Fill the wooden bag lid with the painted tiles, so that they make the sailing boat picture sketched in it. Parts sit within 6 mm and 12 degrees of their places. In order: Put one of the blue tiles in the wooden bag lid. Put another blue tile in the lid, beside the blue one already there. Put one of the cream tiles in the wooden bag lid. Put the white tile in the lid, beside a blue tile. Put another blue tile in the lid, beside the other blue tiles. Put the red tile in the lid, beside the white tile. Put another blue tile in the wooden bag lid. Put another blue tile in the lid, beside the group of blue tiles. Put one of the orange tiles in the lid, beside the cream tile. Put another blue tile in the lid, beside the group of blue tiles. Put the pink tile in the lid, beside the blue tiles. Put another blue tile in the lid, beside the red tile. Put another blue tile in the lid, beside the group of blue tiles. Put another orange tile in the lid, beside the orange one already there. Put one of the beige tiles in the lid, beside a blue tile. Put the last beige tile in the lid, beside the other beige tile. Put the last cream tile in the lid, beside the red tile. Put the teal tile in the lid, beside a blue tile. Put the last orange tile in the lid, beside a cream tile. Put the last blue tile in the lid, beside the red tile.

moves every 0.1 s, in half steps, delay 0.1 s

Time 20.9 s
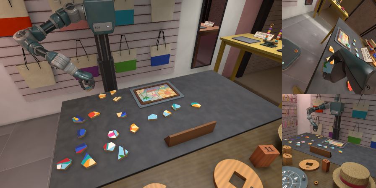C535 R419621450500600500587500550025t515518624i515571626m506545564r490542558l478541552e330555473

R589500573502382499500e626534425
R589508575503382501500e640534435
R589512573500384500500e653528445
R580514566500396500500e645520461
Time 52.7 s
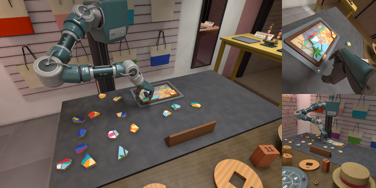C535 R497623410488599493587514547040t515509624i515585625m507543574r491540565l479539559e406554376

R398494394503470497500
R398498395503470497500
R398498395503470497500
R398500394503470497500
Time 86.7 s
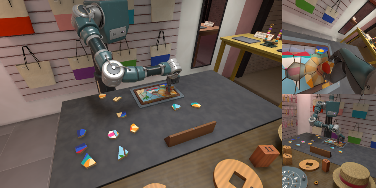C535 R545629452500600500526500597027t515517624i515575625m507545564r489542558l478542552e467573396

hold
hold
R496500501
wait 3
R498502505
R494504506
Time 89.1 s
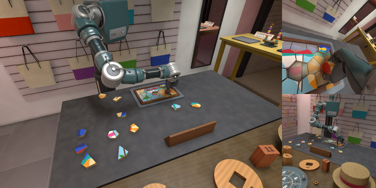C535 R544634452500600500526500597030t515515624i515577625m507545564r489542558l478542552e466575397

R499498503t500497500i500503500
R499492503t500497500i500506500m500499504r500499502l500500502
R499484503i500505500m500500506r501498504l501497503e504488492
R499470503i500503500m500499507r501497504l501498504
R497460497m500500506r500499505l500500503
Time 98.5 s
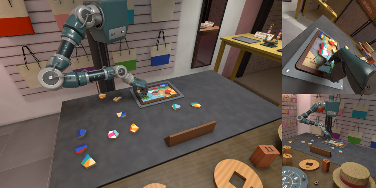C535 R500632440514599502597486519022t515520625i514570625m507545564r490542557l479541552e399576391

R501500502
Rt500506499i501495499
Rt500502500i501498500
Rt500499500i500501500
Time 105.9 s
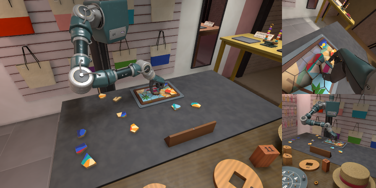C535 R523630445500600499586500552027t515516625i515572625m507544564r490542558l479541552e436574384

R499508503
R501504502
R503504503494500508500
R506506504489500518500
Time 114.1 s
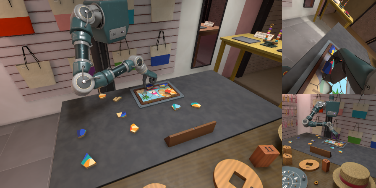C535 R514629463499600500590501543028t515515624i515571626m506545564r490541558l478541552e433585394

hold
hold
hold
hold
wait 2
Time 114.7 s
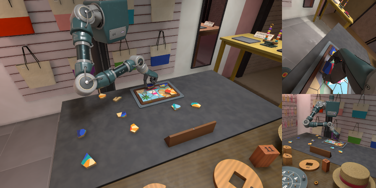C535 R514629463500600500590500543028t515515624i515571626m506545564r490541558l478541552e433586395

R503502503499500498500
R506504504501502496500
R506506504
R503508503
R501512502
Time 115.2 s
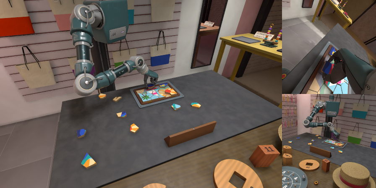C535 R515630463502600501591498542028t515515624i515571626m506545564r490541558l478541552e432586395

R499514503
R499514503
R499512503
R501508502
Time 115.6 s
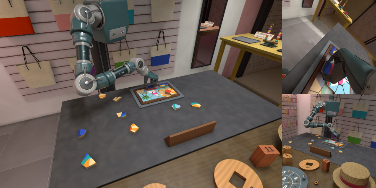C535 R515633463502600501591498542028t515515624i515571626m506545564r490541558l478541552e432587396

R501506502
hold
hold
hold
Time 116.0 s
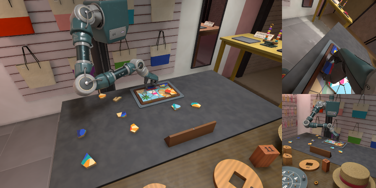C535 R515634463502600501591498542028t515514624i515571626m506545564r490541558l478541552e432587396

Rt500504500i500495499
Rt499500500i500499500
Rt500499500i500501500
Rt500499500i500502500
Rt500498500i500502500
Rt500497500i500503500
R499494503t500492500i500511500m500499504r500500502l500499502
R499484503t500491500i500513500m500500506r500500504l500499504
R501470502t500495500m500500506r500499503l500499503
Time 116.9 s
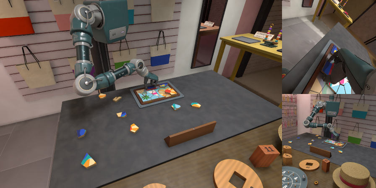C535 R515633463502600501591498542038t515508624i515579626m506544566r490541559l478540553e432587396

R504462499t500499500m500500506r500500502
R515464482500502500500t500502500r500500502l500500502
R529472462500506500500r500500502e514474474
R547480433500510500500m500500502r500500502
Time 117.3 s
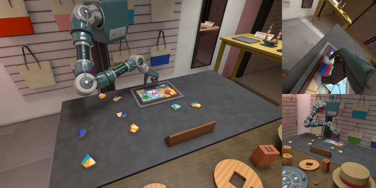C535 R517626461502600501591498541044t515506624i515587626m506544573r490541562l478540556e434584393

R562486409501512502500m500500501r500500502l501500502
R573494392501514502500r500500502
R577500387498516501500r500500502
R577510387498516501500
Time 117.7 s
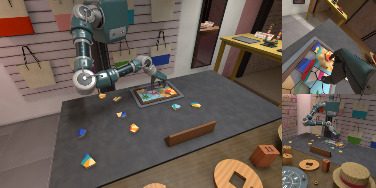C535 R530624441501600501594499533044t515506624i515587626m506544574r490541565l479540559e438577387

R576518389500516500500r500499501l500499501
R569526398500514500500
R557526415498512501500
R537520447497508499500
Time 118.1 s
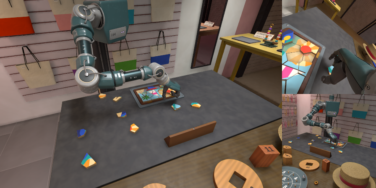C535 R546629418500600501597500523044t515506624i515587626m506544574r490540566l478539560e445574386

R518512473e513494500
R506506494499502498500
hold
R499500504
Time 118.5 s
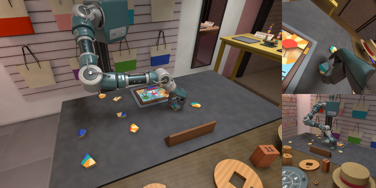C535 R549631413500600500598500520044t515506624i515587626m506544574r490540566l478539560e446573386

hold
hold
R499504504t500505500i500497500
R499508504
R499516504
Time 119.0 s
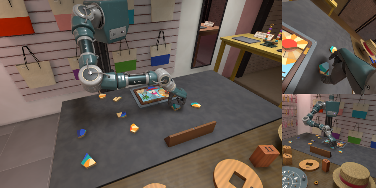C535 R549632413500600500598500520043t515507624i515586626m506544574r490540566l478539560e446573386

R501520502498500501500t500504500i500497500
R499518503t500504500i500497500
R499512503i500497500
Rt500503500i500496500
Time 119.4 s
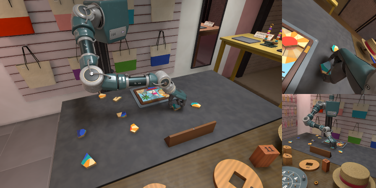C535 R549635413500600499598500520034t515513624i515582626m506544574r490540566l478539560e446575387

Rt500503500i500495500
R501498502t500504500i500495500
Ri500494500
R501492502t501501500i501497499
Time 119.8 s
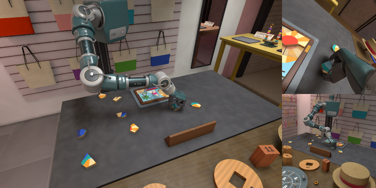C535 R549636413500600499598500520029t514516624i515577626m506544574r490540566l478539560e446575388

R501482502t501506500i501493499m500500498r500501498l501501498
R499466503t501507499i501493499m500500497r500500497
R496456508t500509499i500493499m500500497l501501497
R482460517501508502500i500492499m500500497r500500497
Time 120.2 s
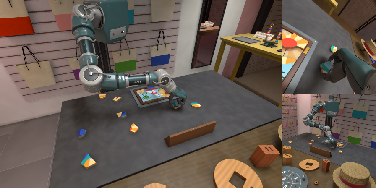C535 R549630413500600499598500520028t515516625i515576625m506544572r490540563l479540558e446573386

R464470531501518502500m500500497r500500497l500500498
R437480549501534502500i501492499m500500497l500500498
R415484565498546501500m500500497r500500497l500500498
R400488579498554501500
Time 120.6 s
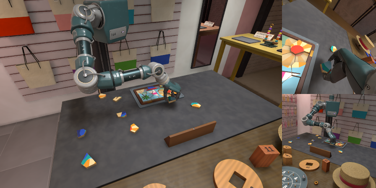C535 R537625421499600500600501498028t515517624i515576625m506544568r490540560l479540555e437577387

R393494583498558501500m500500497r500501498l500501498
R390506585500560500500e449560556
R392516586500560500500e455560566
R400520579498554501500m500501499r500501499l500501499
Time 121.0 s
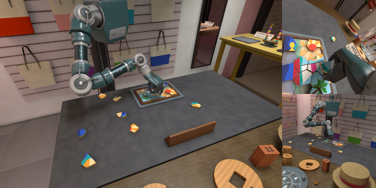C535 R515625438500600500590500457028t515517624i515576625m506544565r490541559l478541553e426589398

R415522567499546503500
R442520546499530503500
R469514526499516503500
R489508510
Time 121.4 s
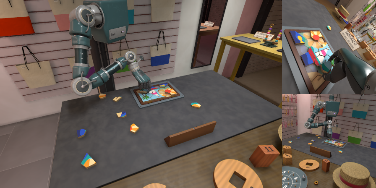C535 R502628447500600500577500437029t515517624i515576625m506545564r490542558l478542552e420597409

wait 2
R501500504500500500500
hold
R499500503
R499500503
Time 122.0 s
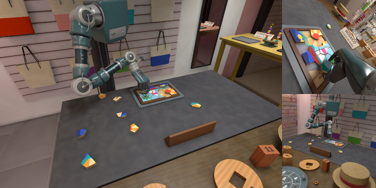C535 R502629448500600500577500436029t515517624i515576625m506545565r490542558l478542552e420597410

hold
hold
R499502503
R499504503502500499500
R499506503
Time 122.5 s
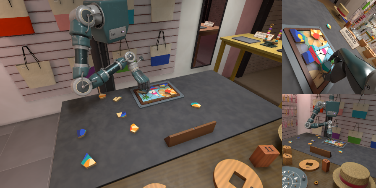C535 R502629448500600500577500436029t515517624i515576625m506545565r490542558l478542552e420597410

R501508502
hold
R499504504497500499500
R498504505493500492500
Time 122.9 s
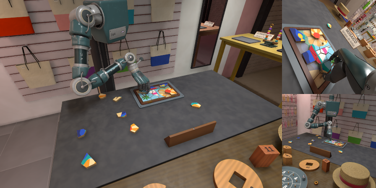C535 R502631448500600500577500436029t515517624i515576625m506545565r490542558l478542552e419597410

R496508506487500486500e485498499
R492510507483500481500e481498500
R492510507485500480500
R496506506490500489500
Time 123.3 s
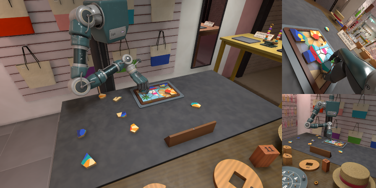C535 R501632448513599490576484437029t515517624i515576625m506545565r490542558l478542552e416597411

hold
R501502502500500500500
hold
hold
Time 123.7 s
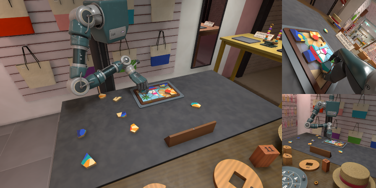C535 R501632448515598489575481437029t515517624i515576625m506545565r490542558l478542552e415597411

Rt500506499i501494499
Rt500502500i500498500
Rt500499500i500501500
Rt500499500i500501500
Rt500498500i500502500
R501500502t500498500i500502500
R501496502t500495500i500506500m500500502r500500501l500499501
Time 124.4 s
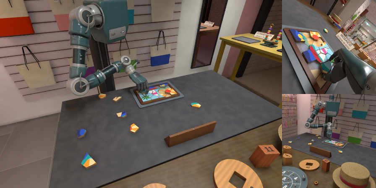C535 R501632448515598489575482437032t515514625i515578625m506545565r490542558l478542552e415597411

R501488502t500496500i500506500m500499505r500499504l500498503
R501476502i500504500m500499507l500499503
R501468497500504500500i500501500m500499506l501499505
R507470477501512502500m500500505r500500502l501499504
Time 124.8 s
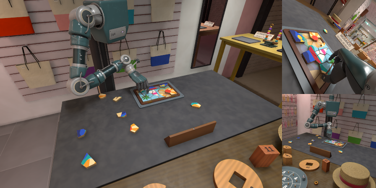C535 R501629448514598489575482437038t514510625i515584625m506544570r490541561l478540555e416597411

R513476451501522502500r500500502
R521480413503540503500r500500502e518494485
R524482380504554505500r500500502l500500501e524492483
R521484359506564504500r500500502e525494485
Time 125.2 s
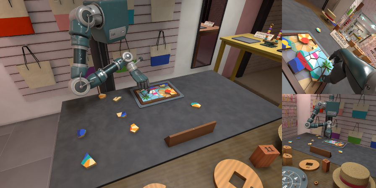C535 R504624434510599488561485422039t515510625i515584625m506544574r490541564l479539559e419596409

R514488356506570504500r500500502e524496490
R499496355507576502500e521496493
R483504358507580502500e515498495
R463512369508578499500e505500496
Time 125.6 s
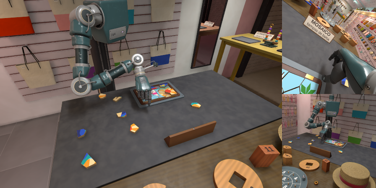C535 R505623404502600491515491401038t515510625i515584625m506544574r490541566l478539559e424595407

R451518382508576499500e498508513
R439524396506570500500e497522541
R436530412506564498500e501530552
R448528440504548499500e502522537
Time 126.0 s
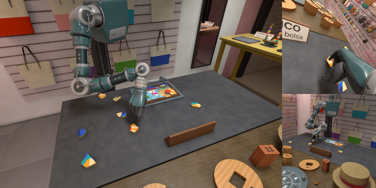C535 R495627380499600499463498407038t515510625i515584625m506544574r490541566l478539559e424599413

R469518466500528500500
R487508487498512501500
hold
hold
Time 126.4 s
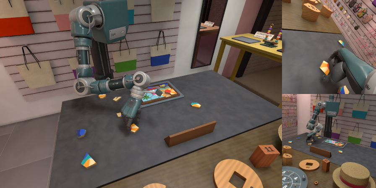C535 R489631373500600500446500416038t515510625i515584625m506544574r490541566l478539559e424600415

R501498502
hold
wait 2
R500504500t500503500i500496500
R499510498t500504500i500495500
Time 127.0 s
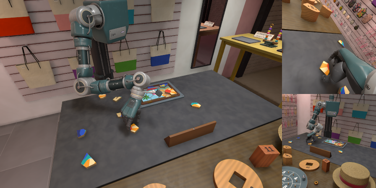C535 R489631373500600500446500416038t515510625i515583625m506544574r490541566l478539559e424600415

R497516499t500504500i500495500
R498520501500502500500t500504500i500495500
R499518503t500504500i500495500
R501510504500500500500i500495500
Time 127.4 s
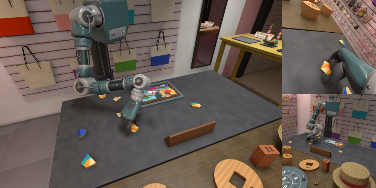C535 R489635372500600500446500416031t515515625i515577625m506544574r490541566l478539559e424601416

R501504502t500504500i500495500
Rt500504500i500495500
Rt500504500i500495500
Rt500501500i500499500
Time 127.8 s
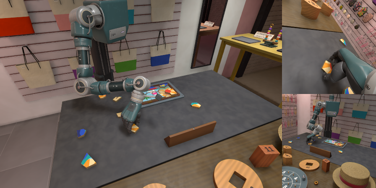C535 R489636372499600500446500416025t515518625i515572626m506544574r490541566l478539559e424601416

R499492504t501506499i501495499m500500499r500500499l500500499
R499482504t501508499i501493499m500500497r500500497l501500497
R501466504t501509499i501491499
R504456505500496500500m500500497r500500497e516510522
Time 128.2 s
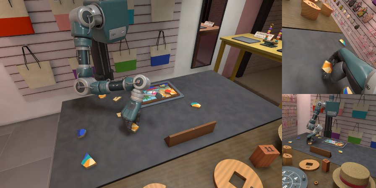C535 R489634372499600500446500416023t515519625i515572626m506544572r490541564l479539558e424601416

R509462514500480500500m500500497r500500497l500500498e507512527
R514474529500460500500m500500497l500500498
R524480540498432501500m500500497r500500497l500500498
R535484552500410500500m500500497r500500497l500501498
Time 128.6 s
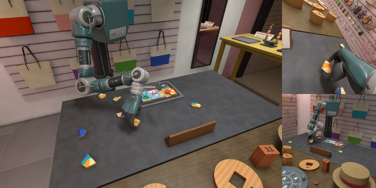C535 R492626377500600500471500404023t515519625i515571626m506544568r490540560l479539555e421601418

R542486562501396502500e433476466
R546488567500392500500i501492498m500500497r500501498l500501498e436466456
R544490567502390499500e442460448
R544490567502390499500e451454445
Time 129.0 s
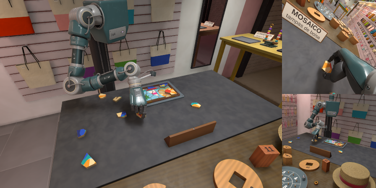C535 R500624387499600499536499407023t515519625i515571626m506544565r490541558l479540553e412597413

R544490565502390499500m500501500r499501499l500501500
R544494565502390499500
R543496563502392499500
R544496561502394499500
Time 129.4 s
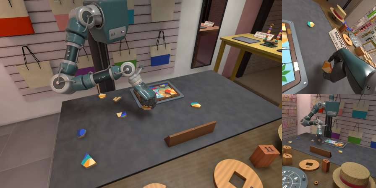C535 R510623402499600499595501468024t515519625i515571625m506545565r490542557l478541552e406586398

R544498559504396499500
R544500559504396499500
R541502558502398499500
R542502560502398499500
